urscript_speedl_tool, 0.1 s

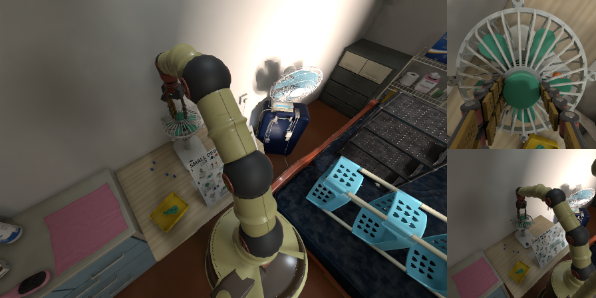R -233 647 688, 0 100 0, 97 0 -23, 50. Base. Camera 966, 0 82 58, 100 0 0

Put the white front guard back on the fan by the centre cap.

speedl(in_tool([0.000, 0.000, 0.000, 0.00, 0.00, 0.00]), a=5)
rq_move(138)
set_base([0.000, 0.000, 0.00])
